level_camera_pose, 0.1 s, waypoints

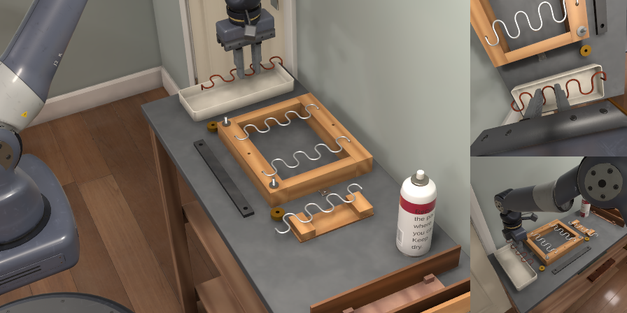R -35 895 1389, 0 100 0, -91 0 -41, 25. Camera 985, -4 63 78, 100 7 0
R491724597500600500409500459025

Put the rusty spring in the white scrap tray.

R488729605500600501409500459000
